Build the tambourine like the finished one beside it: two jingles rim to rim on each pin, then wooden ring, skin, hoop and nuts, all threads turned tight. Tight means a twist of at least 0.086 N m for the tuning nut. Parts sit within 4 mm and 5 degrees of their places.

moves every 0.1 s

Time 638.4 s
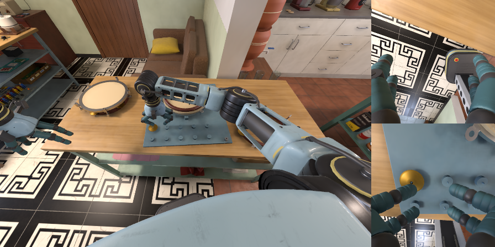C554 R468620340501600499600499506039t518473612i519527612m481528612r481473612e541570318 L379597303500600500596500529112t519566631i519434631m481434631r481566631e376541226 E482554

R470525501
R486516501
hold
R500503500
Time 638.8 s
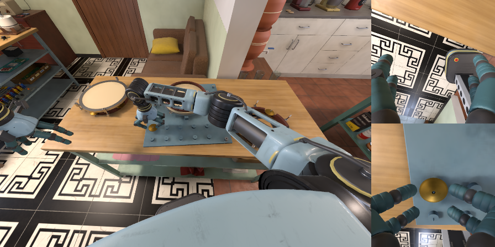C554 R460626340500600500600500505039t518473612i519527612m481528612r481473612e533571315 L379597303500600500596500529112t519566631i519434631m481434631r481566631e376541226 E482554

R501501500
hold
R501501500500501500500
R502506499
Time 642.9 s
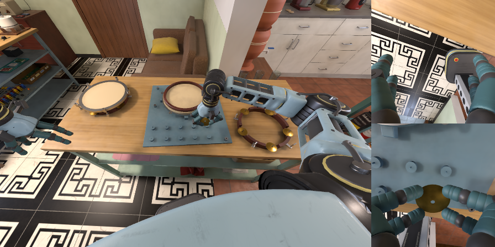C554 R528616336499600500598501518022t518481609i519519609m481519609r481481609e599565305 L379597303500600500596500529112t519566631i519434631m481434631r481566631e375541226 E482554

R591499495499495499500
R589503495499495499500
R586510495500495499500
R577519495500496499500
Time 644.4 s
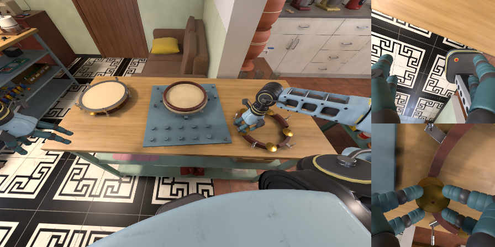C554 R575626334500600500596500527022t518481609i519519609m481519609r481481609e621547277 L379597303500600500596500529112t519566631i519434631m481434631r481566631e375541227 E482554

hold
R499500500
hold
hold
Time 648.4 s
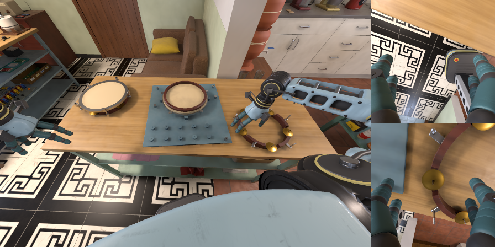C554 R574616333500600500596500527111t519435632i519562632m481562632r481438632e621545275 L379597303500600500596500529112t519566631i519434631m481434631r481566631e375541227 E482554

Rr500496499
R499499500t500506500i500494500m500494500r500505500 L501500500t500494500i500506500m500506500r500494500
R496496503t500512500i500488500m500488500r500512500 L508501504t500488500i500512500m500512500r500488500
R489493507500499500500t500511500 L519503511500499500500t500488500i500512500m500512500r500488500
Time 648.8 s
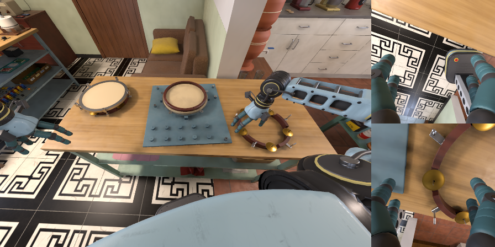C554 R573615334500600500596500527103t519440632i519560632m481560632r481439632e621545276 L379597304500600500596500529105t519560631i519439631m481439631r481561631e375541227 E482554

R477491515500497500500t500511499i500490499m500490499r500510499 L536506522500498500500t500489500i500511500m500511500r500489500
R463491524500496500500t500511499i500490499m500490499r500510499 L552510532500496500500t500489500i500511500m500511500r500489500e508490539
R452494533500495500500t500511500i500489500m500489500r500510500 L564513539500496500500t500489500i500511500m500511500r500489500
R443496538501495500500t500513500i500488500m500488500r500511500e463534556 L571514543500495500500t500489500i500511500m500511500r500489500
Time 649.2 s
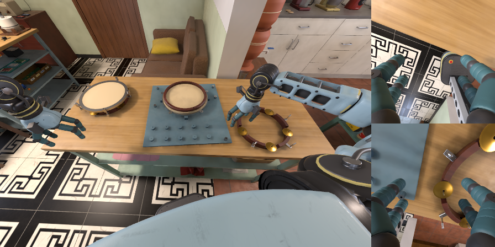C554 R564613341500600499595500530077t519454631i519547631m481548631r481452631e617553286 L393600313499600499595501532077t519546631i519453631m481453631r481547631e377539239 E482554

R439498540501495500500t500513500i500488500m500488500r500512500e454532557 L574514544501495499500t500489500i500511500m500511500r500489500
R437498541501494500500t500512500i500488500m500488500r500511500 L575514544501495499500t500489500i500511500m500511500r500489500
R436499541501494500500t500512500i500488500m500488500r500511500 L575513544501495499500t500488500i500511500m500511500r500489500
R435499541501494500500t500507500i500488500m500488500r500512500 L576514545501495499500t500489500i500512500m500512500r500488500
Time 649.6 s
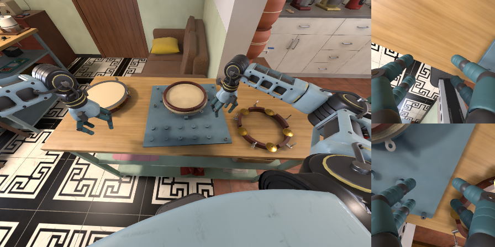C554 R544613355500600499593501536048t519469631i519534631m481534631r481465631e601563304 L417604327499600499593501537051t519532631i519465632m481465632r481535632e386537258 E482554

R434499542501494500500t500505500i500495500m500490500r500511500 L576514545501495499500t500494500i500511500m500511500r500489500
R435499542502494500500t500504500i500495500m500495500r500505500 L576514545501495500500t500496500i500506500m500506500r500494500e558508556
R438499540502494500500t500501500i500498500 L574514544501495500500t500497499i500503499m500503499r500497499e564510551
R443499536502495500500t500505499i500491498m500492498r500507498 L570513541501496500500t500493498i500509497m500509497r500491497
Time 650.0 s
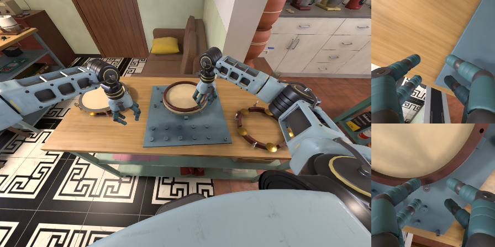C554 R524613369500600499591500542035t519475631i519527631m481526631r481473631e579565317 L442609341499600499591501542034t519525631i519474631m481474631r481526631e404540276 E482554

R455499528502496500500t500501500i500499500m500499500r500502500 L558510533502497499500t500499500i500502500m500502500r500498500
R468499520502497500500t500504499i500494498m500493498r500507498 L543507524502498499500
R482499510t500499501i500501501m500502501r500499501 L525503513t500503501
R491499504r500499500
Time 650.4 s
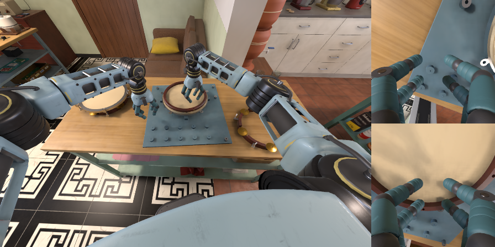C554 R511613376500600499589500546028t519478631i519522630m481521630r481478630e564563321 L458612350500600499589500545031t519523631i519477631m481477631r481523631e420543284 E482554

Ri500502501m500503501 L504500501501499500500
Rt500499500r500499500
hold
hold
hold
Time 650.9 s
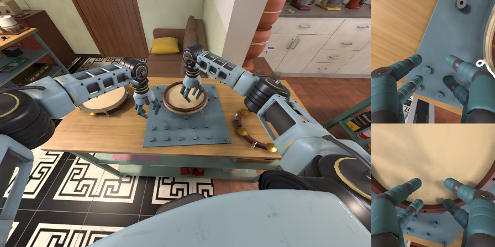C554 R510613377500600500589500546031t519476631i519524631m481524631r481476631e563563321 L459613351500600500589500546032t519524631i519476631m481476631r481524631e421544285 E482554

L499499498
L498499498
hold
hold
hold
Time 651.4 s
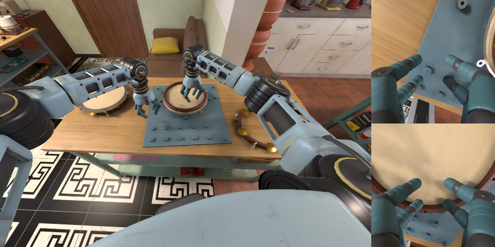C554 R511613377500600500589500546031t519476631i519524631m481524631r481476631e563563321 L458613351500600500589500546032t519524631i519476631m481476631r481524631e421544285 E482554

B501500500
B507497496
B518491489
B529486483
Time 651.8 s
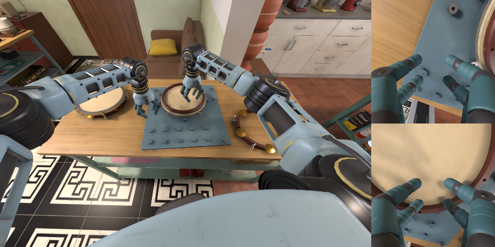C554 R511612378501600501589499546031t519476631i519524631m481524631r481476631e563563323 L458612352500600500589500546032t519524631i519476631m481476631r481524631e422544287 E482554

B536482479
B539481478
B536482480
B527487484
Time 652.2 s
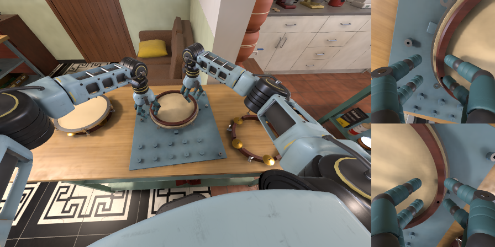C555 R510613377500600500589500546031t519476631i519524631m481524631r481476631e562563318 L458613350500600499589500546032t519524631i519476631m481476631r481524631e420544281 E482554

B514493491
L498497494
hold
hold
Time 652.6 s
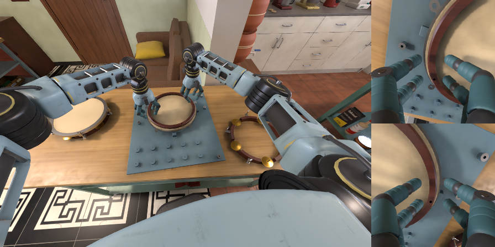C554 R510612377500600500589500546031t519476631i519524631m481524631r481476631e563563321 L458612351500600500589500546032t519524631i519476631m481476631r481524631e420543285 E482554

hold
hold
hold
hold
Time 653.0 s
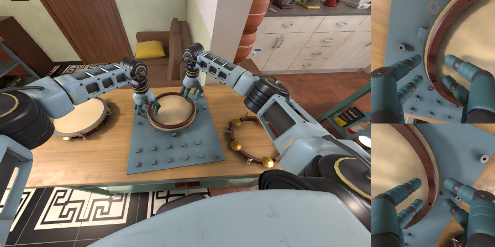C554 R510613377500600500589500546031t519476631i519524631m481524631r481476631e563563321 L458613351500600500589500546032t519524631i519476631m481476631r481524631e421544285 E482554

hold
hold
hold
hold
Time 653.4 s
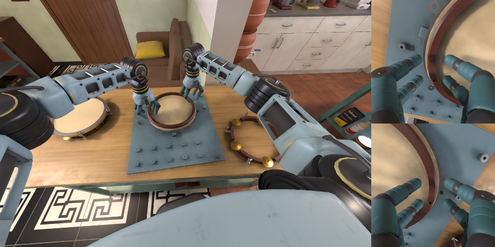C554 R511613377500600500589500546031t519476631i519524631m481524631r481476631e563563321 L458613351500600500589500546032t519524631i519476631m481476631r481524631e421544285 E482554

hold
hold
R499506499 L499507497
R498514500 L499515497
R498518500 L498519497
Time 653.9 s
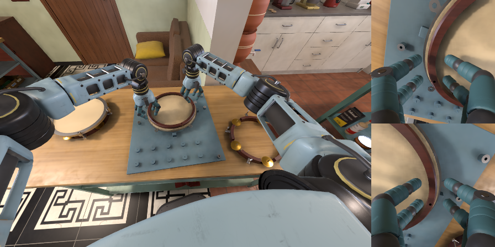C554 R510615378500600500589500546031t519476631i519524631m481524631r481476631e562564321 L458615351500600500589500546032t519524631i519476631m481476631r481524631e421545285 E482554

R499517500 L499517498
R499511499 L499512498
hold
R500502498
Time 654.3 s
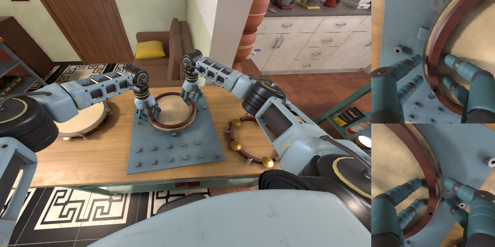C554 R510619378500600500589500546031t519476631i519524631m481524631r481476631e562565320 L458619351500600500589500546032t519524631i519476631m481476631r481524631e421547285 E482554

hold
hold
hold
Rt500506500i500494500m500494500r500505500 Lt500494500i500507500m500507500r500493500
R500500499500499500500t500504499i500496499m500496499r500503499 Lt500495499i500507498m500507498r500494498
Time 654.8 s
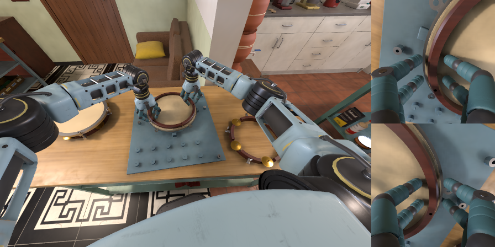C554 R510619378500600500589500546027t519478631i519521631m481522631r481478631e562565321 L458619351500600500589500546026t519521631i519479631m481479631r481522631e421547285 E482554

Rt500510497i500485495m500485495r500514496 Lt500487496i500520493m500520493r500480493
Rt500517493i500474488m500474488r500526489 Lt500479491i500531485m500531485r500469485
R500499499500500500500t500521491i500468483m500468483r500532484 Lt500479490i500530483m500530483r500469483
Ri500474486m500474486 Lt500484492i500526485m500526485
R500498498 Lt500485493r500473485
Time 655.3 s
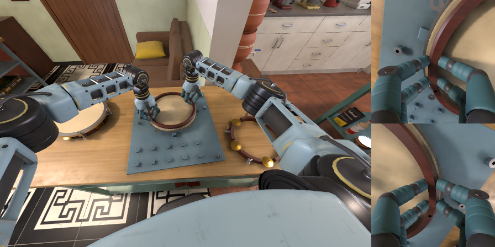C554 R510619378500600500589500546007t518488628i519511628m481511628r481487628e562565320 L458619351500600500589500546007t519512628i519489628m481489628r481512628e421547285 E482554

R500497498 L500497499
R500494498 L500494499
R501488497 L501487498
R503482495 L503482496
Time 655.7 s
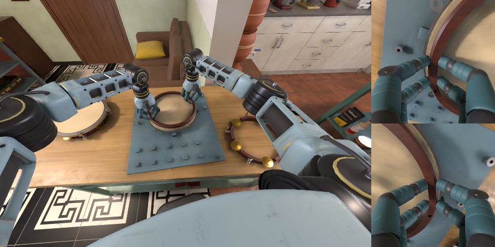C554 R510617377500600500589500546007t518488628i519511628m481511628r481487628e562565320 L458617350500600500589500546007t519512628i519489628m481489628r481512629e421546285 E482554

R508477491 L508478492
R514477485500501500500 L514478487
R524482476500502500500 L523482479500502500500
R533489468500502500500 L531488473
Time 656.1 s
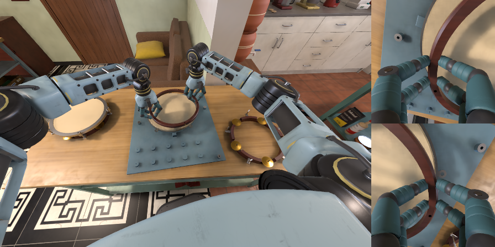C554 R516611373500600501589500545007t518488628i519511628m481511628r481487628e569563320 L463611346500600500589500545007t518512628i519489628m481489628r481512629e420542284 E482554

R539494462499503500500 L537494467500503500500
R543497459499503500500 L541497465500503500500
R544498458499503500500 L542499464500503499500
R545499457499503500500 L542499463500504499500
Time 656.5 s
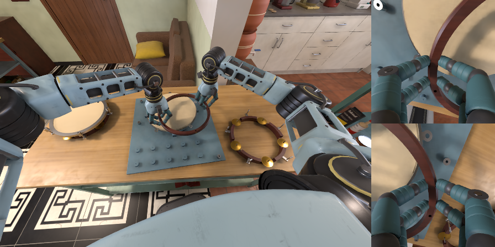C554 R529610360500600501591500542007t518488628i519511628m481511628r481487628e587564314 L475610336500600501591500542007t518512628i519489628m481489628r481512629e420540284 E482554

R545500456499503500500 L542499463
R543500457499503500500 L541499463500503500500
R537500463 L535500469499503500500
R528499472499502499500 L527500476
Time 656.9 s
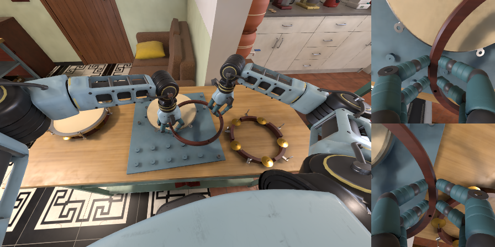C554 R541610349499600501592500539007t518488628i519511628m481511628r481487628e602562303 L486610326500600501592500540007t518512628i519489628m481489628r481512629e423538285 E482554

R516499482 L516500485
L507500492500501499500
hold
hold
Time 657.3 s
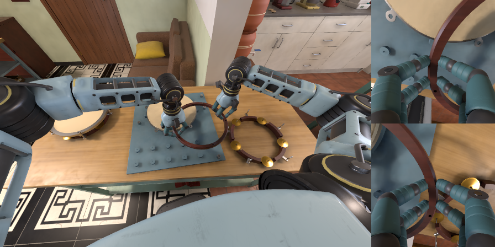C554 R545610345500600501592500538007t518488628i519511628m481511628r481487628e606560299 L490610322500600500592500538007t518512628i519489628m481489628r481512629e425538286 E482554

hold
B500499499
L500499499 B500494491
B499483475
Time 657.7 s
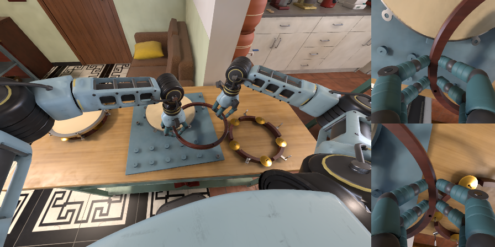C554 R546610345501600500592499538007t518488628i519511628m481511628r481487628e606560300 L491610322501600500592499538007t518512628i519489628m481489628r481512629e425538285 E482554

B497472458
R505501500 B496463445
B495457437
B495455435
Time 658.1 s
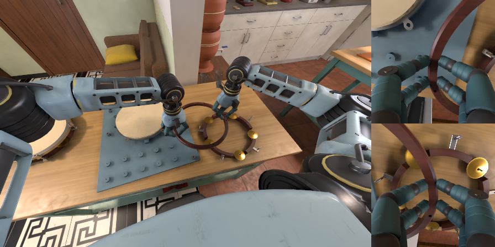C554 R545610344500600500592500538007t518488628i519511628m481511628r481487628e602560300 L491610322500600500592500538007t518512628i519489628m481489628r481512629e421538283 E482554

B495457438
L498499498 B496463445
B497472457
Lt500486494m500526484r500473484 B498483474
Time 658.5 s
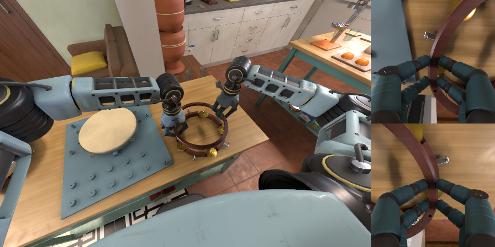C554 R544610344500600500592500538007t518488628i519511628m481511628r481487628e605560299 L490610322500600500592500538007t518512628i519489628m481489628r481512629e423538285 E482554

hold
hold
hold
Rt500514494m500475485r500526485
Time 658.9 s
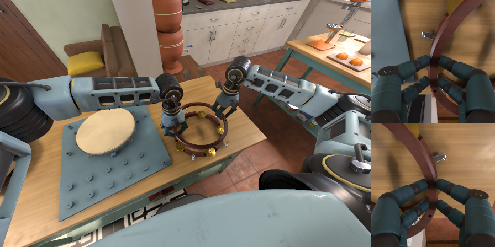C554 R545610345501600500592499538007t518488628i519511628m481511628r481487628e607560299 L491610322501600500592499538007t518512628i519489628m481489628r481512629e425538286 E482554

hold
hold
hold
hold
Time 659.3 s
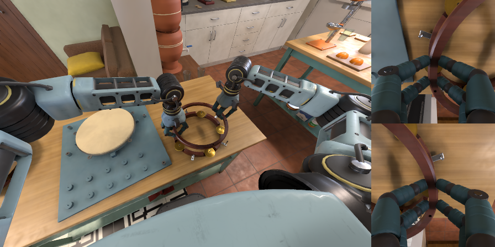C554 R545610345500600500592500538007t518488628i519511628m481511628r481487628e606560299 L491610322500600500592500538007t518512628i519489628m481489628r481512629e425538286 E482554

hold
hold
hold
R499506499499499500500 L500505499499500500500
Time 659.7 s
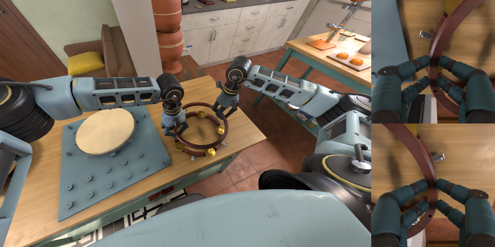C554 R545610345500600500592500538007t518488628i519511628m481511628r481487628e606560299 L491610322500600500592500538007t518512628i519489628m481489628r481512629e425538286 E482554

R498513500 L500512498499499500500
R497521501498499500500 L499520498498499500500
R497525501498498500500 L500525498
R498524500 L500523499499499499500
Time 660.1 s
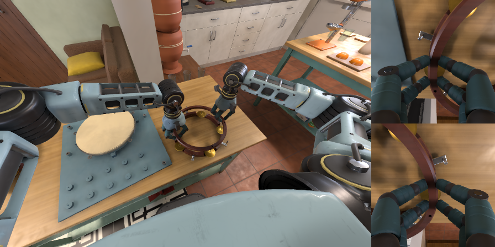C554 R545617345501600498592500539007t518488628i519511628m481511628r481487628e606562300 L491617322500600498592501540007t518512628i519489628m481489628r481512629e426541286 E482554

R499518499 L500518498
R499511498
L499504499
hold
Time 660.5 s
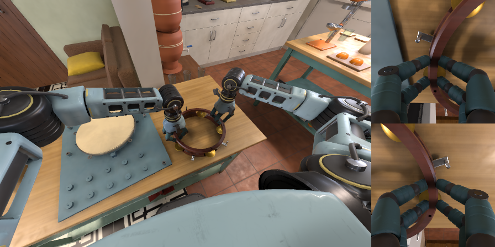C554 R545621345501600498592500540007t518488628i519511628m481511628r481487628e605563299 L491620322501600498592500540007t518512628i519489628m481489628r481512629e426544287 E482554

hold
L500500499
hold
R499500499 L500500498
R498501499 L500502498
R498504499 L500505498
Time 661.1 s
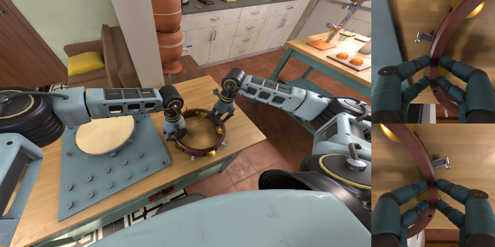C554 R545621345500600498592500540007t518488628i519511628m481511628r481487628e605563300 L491621322501600498592500540007t518512628i519489628m481489628r481512629e426544287 E482554

R498509499 L500509498
R499512499 L500512498
R499513498 L500513499
R499510498 L500510499
